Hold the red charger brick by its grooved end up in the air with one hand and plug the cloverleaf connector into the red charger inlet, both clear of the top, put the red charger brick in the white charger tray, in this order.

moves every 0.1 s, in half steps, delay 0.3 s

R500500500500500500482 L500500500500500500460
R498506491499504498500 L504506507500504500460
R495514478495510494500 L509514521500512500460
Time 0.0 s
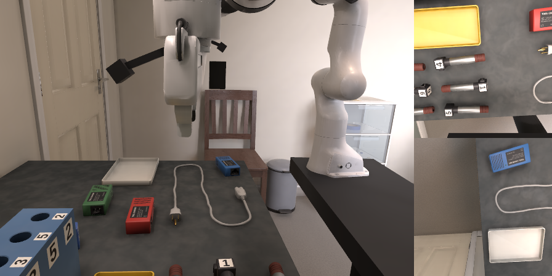C515 R491511497500600500499500400080e608440520 L496524354500600500502500600080e611439345

R489526462491518489500 L515524540500522500465
R483536449487526487500 L521534553500530500500
R483542439486528486500 L525540558500534500500
R483542436484528484500 L524540560500534500500
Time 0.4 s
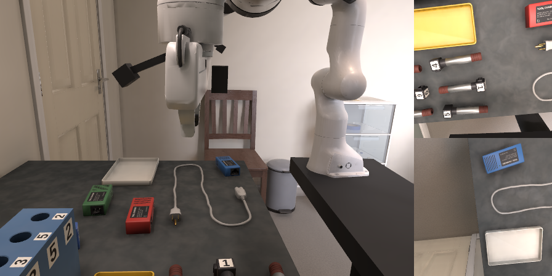C515 R489515491505600495487495401062e603441519 L499528360500600500514500599040e612439345

R482540434484528484500 L526538562500534500500
R482542437484528484500 L526540562500534500500
R482542437484530484500 L524540560501534502500
R480540439484530484500 L524540560500534500500
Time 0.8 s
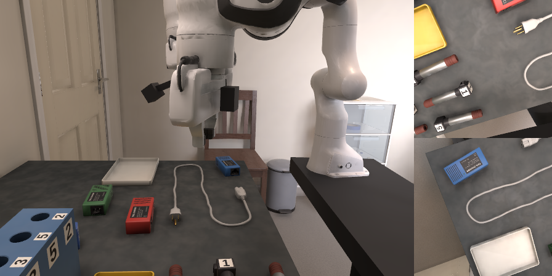C515 R486523478514598483467488406062e592444516 L504536372500600500537500593039e611439346

R480540439486528486500 L526538559500534500500
R482540437486528486500 L527540561500534500500
R483542436484530484500 L524540560501534502500
R480542436483530486500 L526540562503534500500
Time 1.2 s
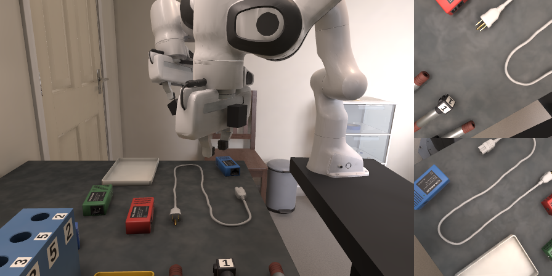C515 R481532464520593469445484418062e581449514 L509545385500600499561500580039e609440349

R480540439483528486500 L524538560502534499500
R480538439486530486500 L524538560500534500500
R480540439486530486500 L524540560500534500500
R482540434483530486500 L527540561500534500500
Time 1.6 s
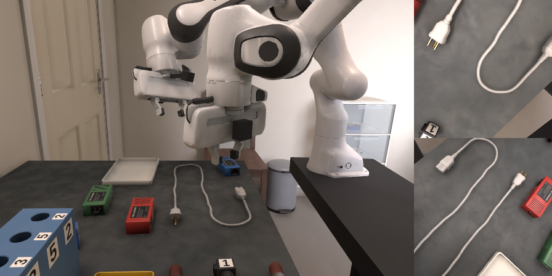C515 R477541450522586454426484435062e573455511 L515554399500600500580500560039e604440352

R479542437483530486500 L524540560501534502500
R479542437486530486500 L524540560503534500500
R480540436486530486500 L523536556502530499500
R480540439484530487500 L521532550500528500500
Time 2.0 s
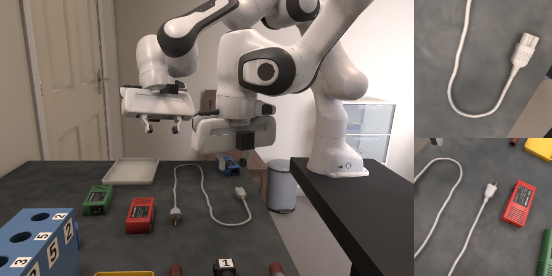C515 R473550436520577440411488456062e565463507 L520563413500600499593500537039e597443356

R481536443484528487500 L516526541501522502500
R483534449487524487500 L513520531501516502500
R485526457491520492500 L507512518500510500500
R489520468491516495500 L504504507
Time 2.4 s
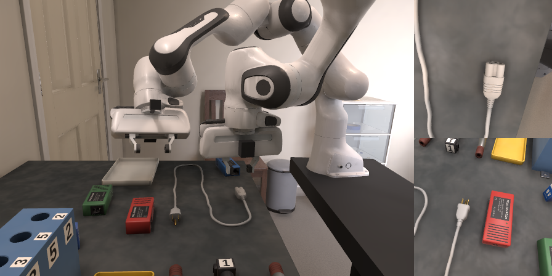C515 R468560421513567427402497480062e558471503 L525571425500600500599500515039e590446361

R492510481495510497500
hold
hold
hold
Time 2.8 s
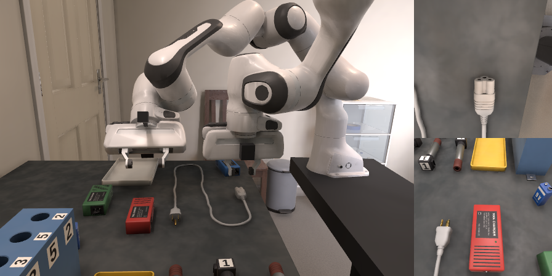C515 R466564415509563423401501489062e555477500 L526572426500600499599500511039e589446362

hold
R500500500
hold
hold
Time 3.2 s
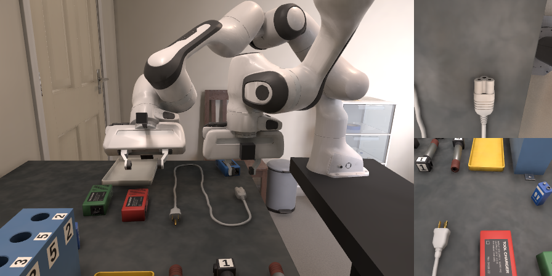C515 R466564415508563423401500490062e555476500 L526572426500600500599500512039e589446362

R495508507506500501500 L500510500
R486518514513500503500 L500522500
R477530522521500503500 L502536499502502499500
R475540526528500503500 L502542499503502500500
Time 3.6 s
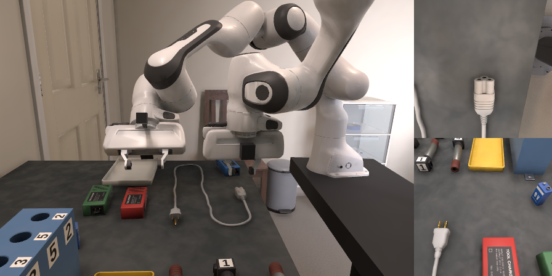C515 R466565415508564424401500490062e555477500 L526572426500600500599500512039e588447362

R476552525527500504500 L502544499
R481560518521500503500 L501542502
R489562512513500503500 L501536502
R497554503 L499528498
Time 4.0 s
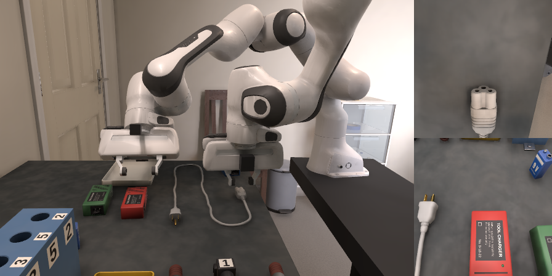C515 R460573421507577437401500489062e554481496 L526581426500600501599500511039e583450364

R502538499 L500518500
R500524500 L501512502
hold
R500504500
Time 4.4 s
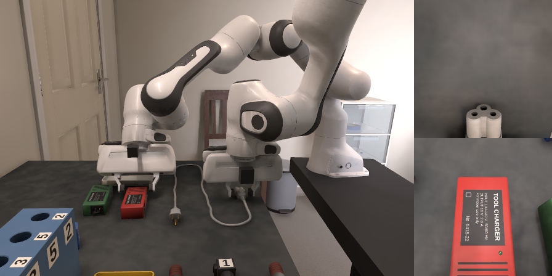C515 R459585422506581441401499489062e552488494 L526588426500600501599500511039e578453367

hold
R500500500500500500460
R500500500500500500460
R500500500500500500460
hold
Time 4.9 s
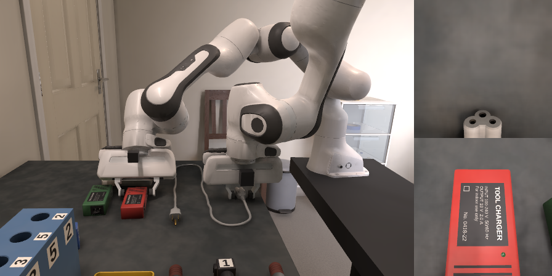C515 R459586422506581441401499489062e551489494 L526588426500600501599500511039e578453367

R500500500500500500460
R500500500500500500490
R502496496500500500490
R504492489500500500490
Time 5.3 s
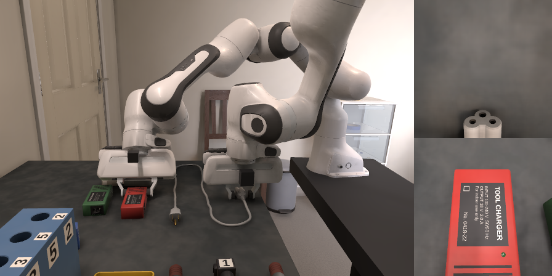C515 R459586422506581441401499489050e551489494 L526588426500600501599500511039e578453367

R505490478
R507494474
R506502476
R504506483
R502506490500500500512
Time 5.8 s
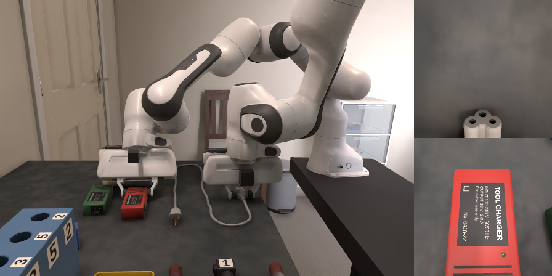C515 R460585418506581441401499489050e552489492 L526588426500600501599500511039e578453367

R500502497
hold
hold
hold
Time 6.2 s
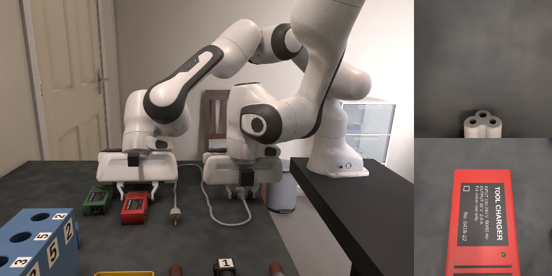C515 R461586415506581442401499489050e552490491 L526588426500600501599500511039e578453367

hold
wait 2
R500500500493500498500
R500500500486500499500
R500500503479500497500
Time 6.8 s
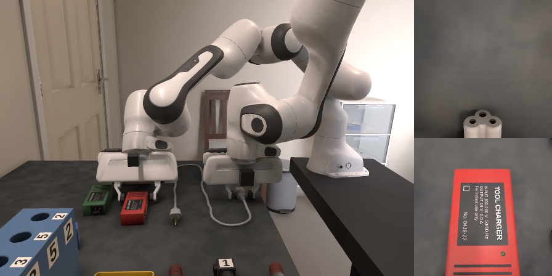C515 R461586416506581441401499489062e552490491 L526588426500600501599500511039e578453367

R502498499475500495500 L499500498498500501500
R498498501476500496500
R500498500480500498500
R500498500486500499500
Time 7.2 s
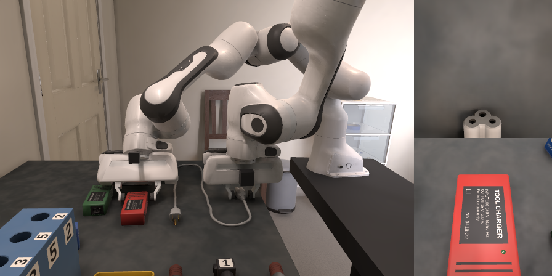C515 R461586415508571430401500489062e549491496 L526588426500600500599500511039e578453367

R500498500492500499500
R500498500496500498500
hold
hold
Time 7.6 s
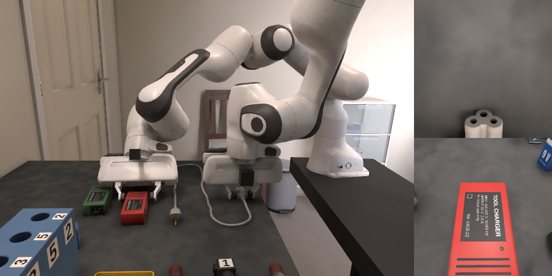C515 R461585415508563423401500489062e547492499 L526588426499600500599501511039e578453367

R500500500500500500460 L500500500499500498461
R500500500500500500460
R500500500500500500460 L500500500500500500500
hold
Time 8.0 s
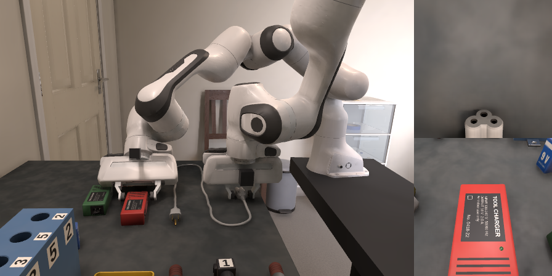C515 R461585415509563423401500489062e547493499 L526588426500600500599500511039e578453367

R500500500500500500460
R500500500500500500490
R500496500500500500490 L500496500
R500480500500500500490 L500476500
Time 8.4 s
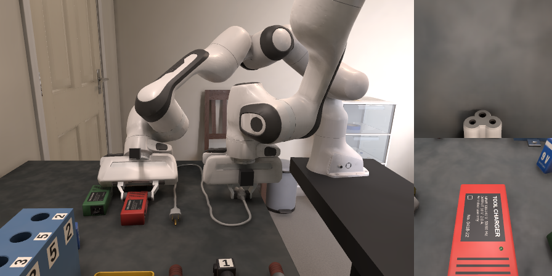C515 R461585415509563423401500489050e547493499 L526588426500600500599500511024e578453367

R500458503500502500500 L497454500500498500500
R510436515500506500500 L482440497500486500500
R521430532500512500500 L464440494500474500500
R533442553500520500500 L453452490500466500500
R544462565500524500500 L450468490500464500500
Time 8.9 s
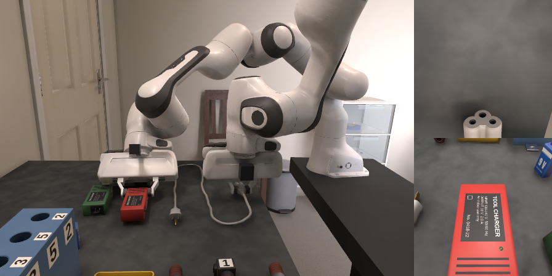C515 R461579416508563423400500490050e550486501 L526581426500600500599500513024e583450364

R547478573500528500500 L447480489500464500500
R548482570500528497500 L447486489500464500500
R544484562500530497500 L449486488500464500500
R535488554502530499500 L449486488500464500500
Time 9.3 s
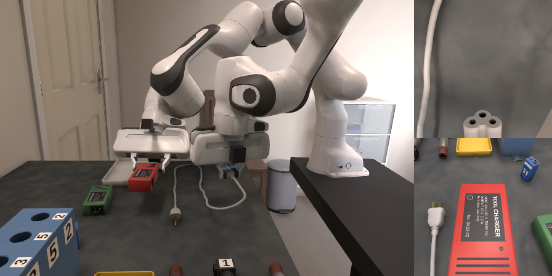C515 R469568428493562422400499508050e560468509 L515572424500600500592500538024e584449362

R530490543500530500500 L449488488498464501500
R525494536499530498500 L449488488498464501500
R521498529500526497500 L452488486500464500500
R515498521500520497500 L456488485500466500500
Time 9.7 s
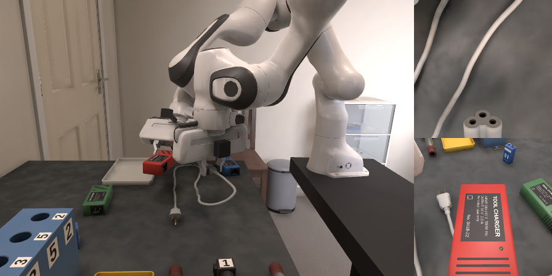C515 R478565442475563426405499532050e569458512 L503569421500600500577500563024e580451363

R510498515500514500500 L464490494500472500500
R508498509500510500500 L474492509501482502500
L483496520498492501500
L491498523
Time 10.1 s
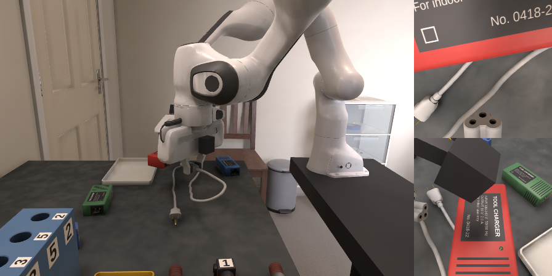C515 R482564448462563432413500549050e573455513 L493566418500600500557500582024e576453363

R498500501 L497502515500500500500
R498500501498500501500
R500498500
hold
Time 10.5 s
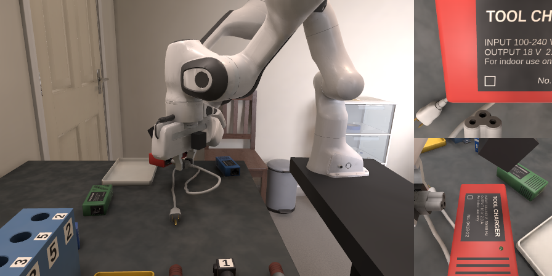C515 R483564448460563434414500552050e574454512 L490566423500600499552501585024e574455365

L500498500
R500500500
hold
L500498500
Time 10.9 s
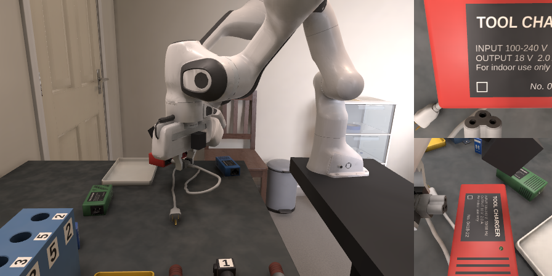C515 R483564448460563433414500552050e574454513 L490566423500600500552500585024e574455365

hold
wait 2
L491502505
L484504508499498498500
L485504507
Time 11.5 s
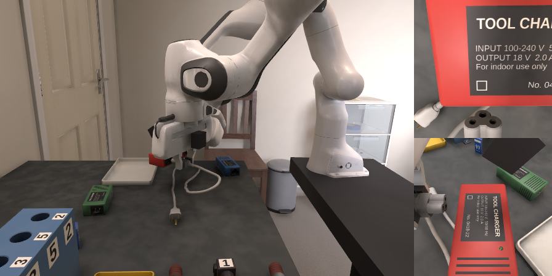C515 R483564448460563433414500552050e574454513 L490565423500600500552500585024e575455365

L489500506
L492498506
L494502505
L493500504
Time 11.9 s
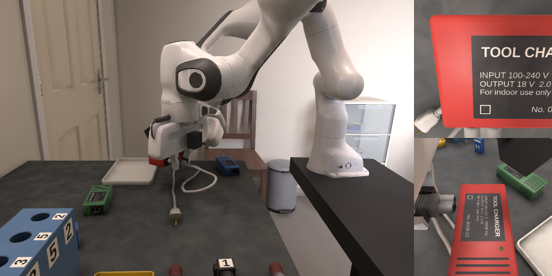C515 R483564448460563433414500552050e574454513 L487566424501600499552500586024e572457366

L493498504
hold
hold
R508500494 L494498505
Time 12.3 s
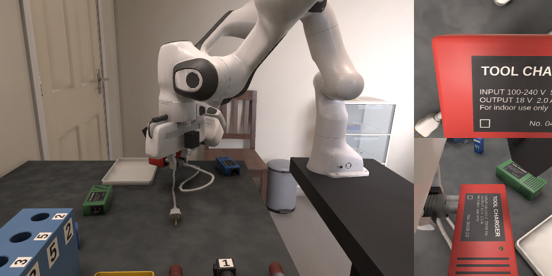C515 R483564449459563434415500553050e574454513 L485566425501600499552500586024e571458367

R509500490498496501500 L489498509
R511498485498490501500 L485498510503502503500
R515498480497484500500 L485498510
R518500477496482498500 L485498513
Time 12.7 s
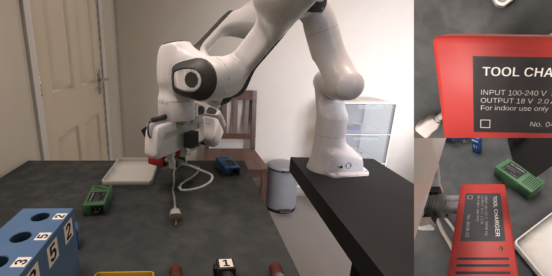C515 R483564449458563435416499554050e574454512 L485566426502600499552500586024e570458367

R518500475496480498500 L484496516501502504500
R512500480497482500500 L487496513
R512500477497482500500 L491496510501502504500
R515500477 L491496510
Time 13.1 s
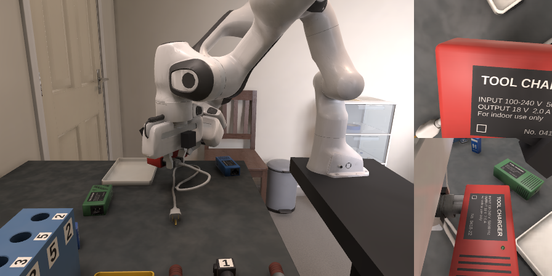C515 R483564449459563434415499552051e574454513 L483566427501600499553500585024e569459368

hold
hold
R516500476497484500500
hold
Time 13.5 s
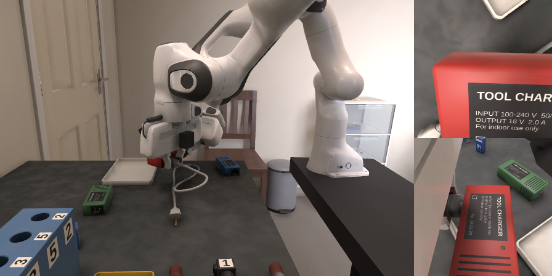C515 R483564449460563433414499550051e574454513 L482567427500600500554500584024e569460368

L492494509501502502500
R515500474497482500500 L489494512501504502500
R514500473497478500500 L487496513500506503500
L490496513
hold
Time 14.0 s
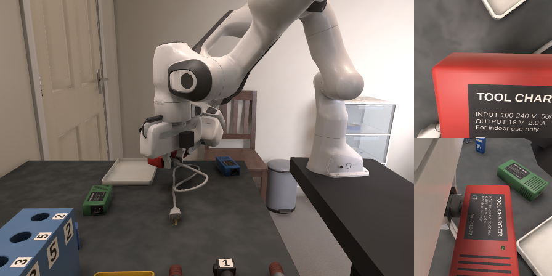C515 R483564449461563433413499550051e574454513 L482566427501600500554500584024e569460368

L493494511503504503500
hold
hold
R515500477496486498500 L498494510501502502500
